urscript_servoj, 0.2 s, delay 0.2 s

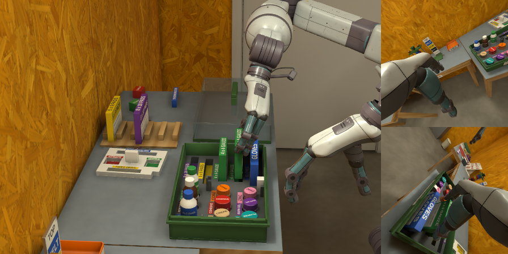R joints 141 46 -97 125 82 -49 -7, 646 0 137, 38 -4 -92, 9 100 -1, 106, tips 21 -7 154, 29 118 157, 6 121 155. L joints 139 97 -71 124 89 -84 27, 544 500 273, 0 0 -100, -100 0 0, 119, tips 21 14 152, 30 -130 154, 6 -130 154. Torso joints 274. Base. Camera 848 1505 913, -3 -90 -44, -100 5 -2
servoj([2.4574, 0.8070, -1.6880, 2.1860, 1.4369, -0.8479, -0.1296]) # right
rq_move(27) # right
set_thumb([0.021, -0.007, 0.154]) # right
set_index([0.029, 0.118, 0.157]) # right
set_middle([0.006, 0.121, 0.155]) # right
servoj([2.4243, 1.6903, -1.2393, 2.1580, 1.5605, -1.4654, 0.4764]) # left
rq_move(0) # left
set_thumb([0.021, 0.014, 0.152]) # left
set_index([0.030, -0.130, 0.154]) # left
set_middle([0.006, -0.130, 0.154]) # left
set_torso([0.274])
set_base([0.000, 0.000, 0.0000])

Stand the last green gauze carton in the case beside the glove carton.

servoj([2.4369, 0.8121, -1.6955, 2.1988, 1.3931, -0.8341, -0.1238]) # right
rq_move(59) # right
set_thumb([0.021, -0.004, 0.154]) # right
set_index([0.029, 0.124, 0.155]) # right
set_middle([0.006, 0.118, 0.154]) # right
set_base([0.000, 0.000, 0.0001])
